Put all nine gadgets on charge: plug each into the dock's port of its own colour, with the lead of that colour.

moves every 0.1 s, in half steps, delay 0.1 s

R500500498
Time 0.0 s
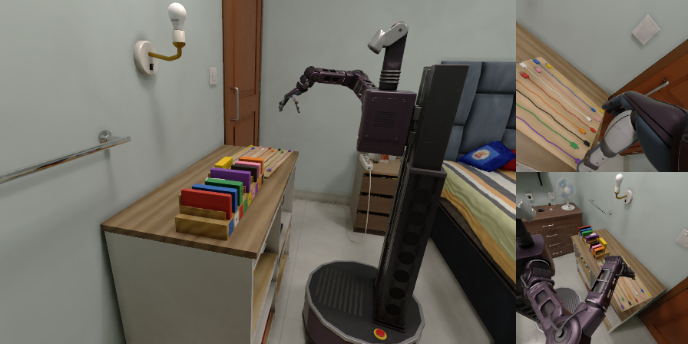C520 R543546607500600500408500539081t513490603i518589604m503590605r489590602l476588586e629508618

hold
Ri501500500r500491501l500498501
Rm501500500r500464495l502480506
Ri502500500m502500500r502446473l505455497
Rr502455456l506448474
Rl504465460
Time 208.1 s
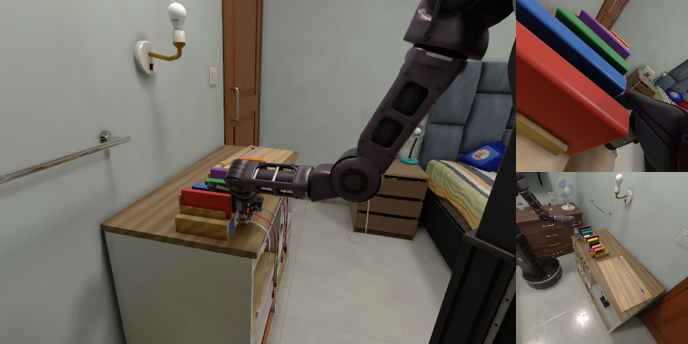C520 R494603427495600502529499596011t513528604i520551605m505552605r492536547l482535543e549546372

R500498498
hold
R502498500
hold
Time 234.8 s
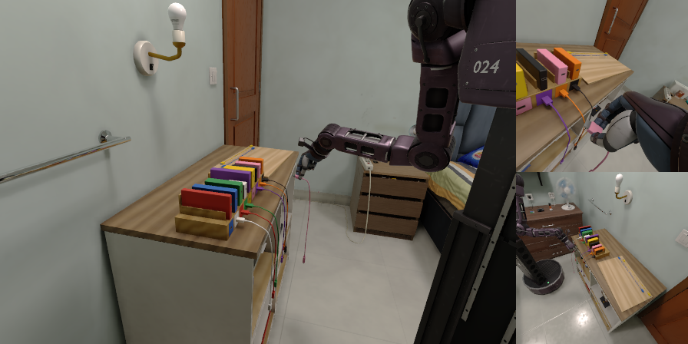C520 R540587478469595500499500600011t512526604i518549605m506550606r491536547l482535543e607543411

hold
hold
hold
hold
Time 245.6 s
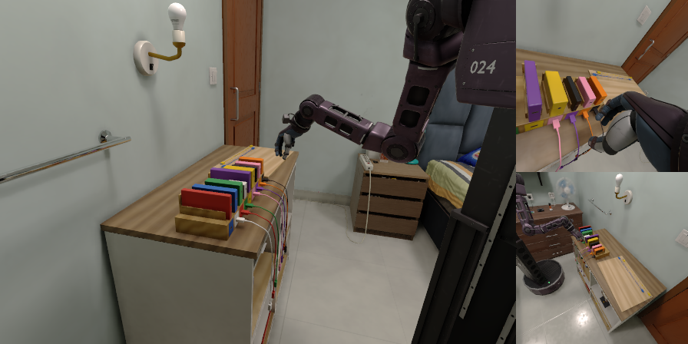C520 R523568477484599494464500593026t512520605i520558605m505559605r492534556l481534549e595542425

B494464498
B493458498
B492453498
B491449497
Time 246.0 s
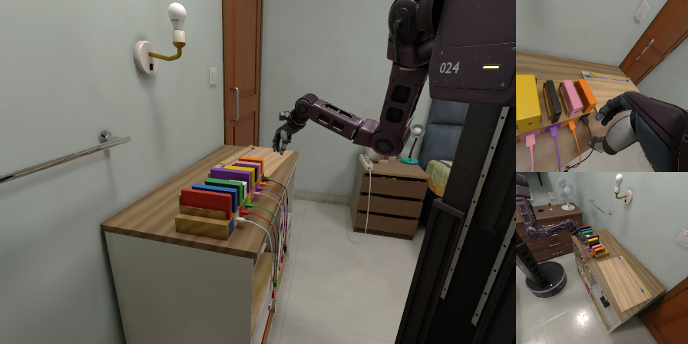C520 R522568494484599494464500593026t512520605i520558605m505559605r492534556l481534549e593542440

B491446497
B491443497
B490442497
B490441497
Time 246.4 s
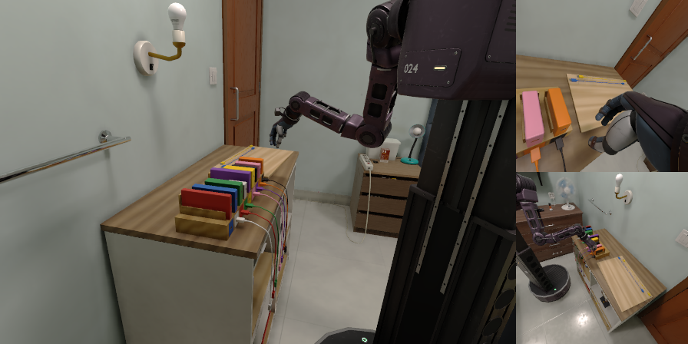C520 R520568518484599494465500594026t512520605i520558605m505559605r492534556l481534549e591542464

B490442497
B490444497
B491447497
B492450497
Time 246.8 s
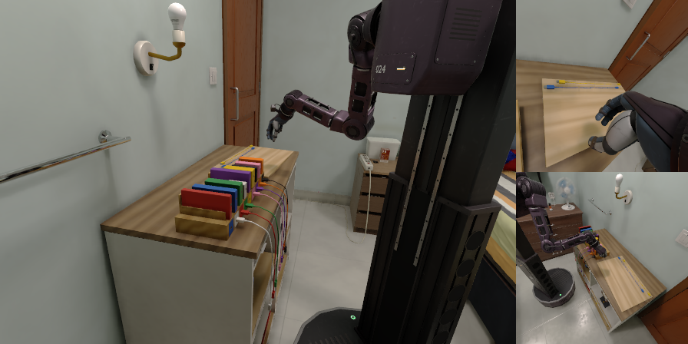C520 R518568545484599494466500594026t512520605i520558605m505559605r492534556l481534549e589542489

B492454497
B493460498
B494466498
B495472498
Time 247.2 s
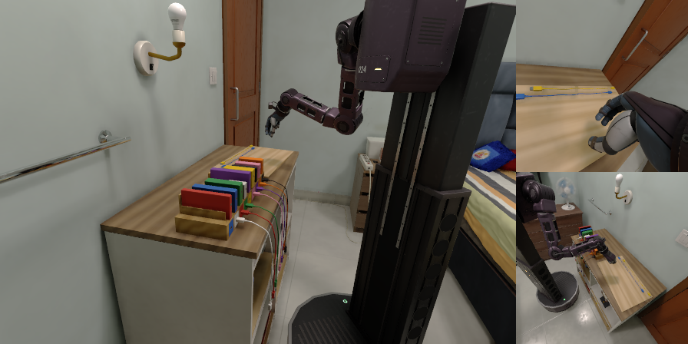C520 R517568566484599494467500594026t512520605i520558605m505559605r492534556l481534549e587542510

B496479499
B498487500
hold
hold
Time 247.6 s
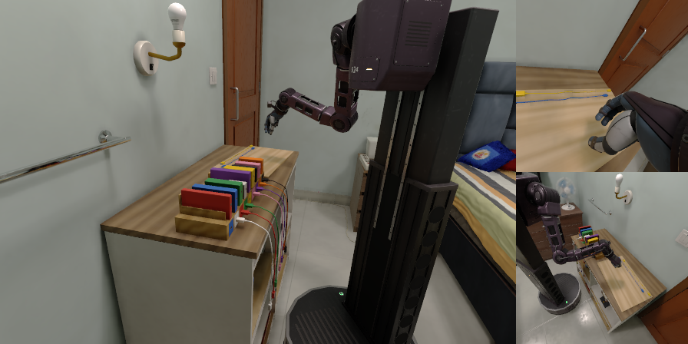C520 R516568576484598494467500594026t512520605i520558605m505559605r492534556l481534549e586542520

hold
hold
hold
hold
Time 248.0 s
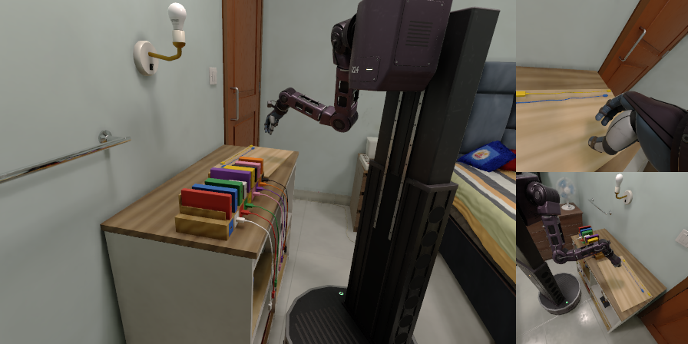C520 R516568575484599494467500594026t512520605i520558605m505559605r492534556l481534549e586542520

R496504498500498500500
R483514496500490498500e479506496
R463532496499480494500e455512491
R441548497501472492500e432514486
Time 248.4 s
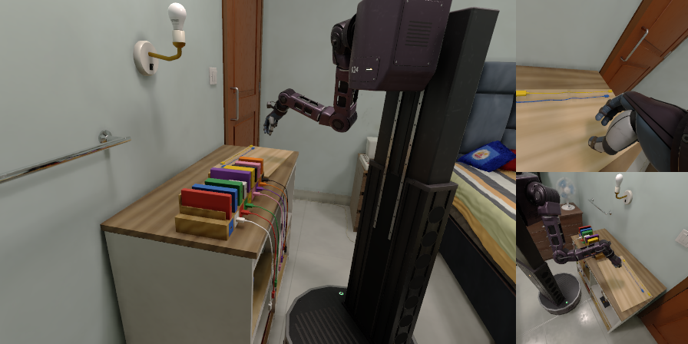C520 R515570576485599493464501593026t512520605i520558605m505559605r492534556l481534549e585542519

R422558491501462490500e415512484
R407564481503454490500e401508480
R395564468505448493500e392502477
R388556457505444495500e392492477
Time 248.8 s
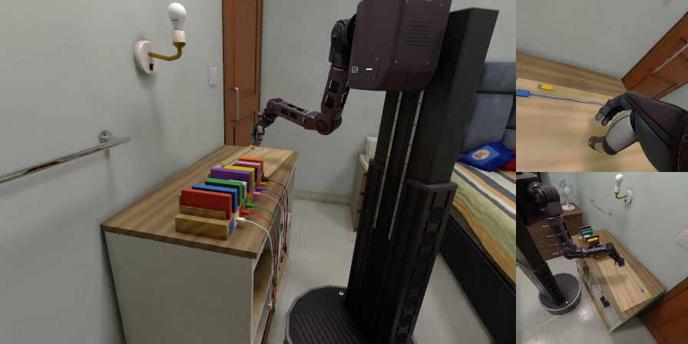C520 R499582574494599491440504580026t512520605i520558605m505559605r492534556l481534549e567545516

R387544449508444497500e397484478
R395532448510450499500e409478481
R414518452510458501500e428478485
R437508461508468503500e448482490
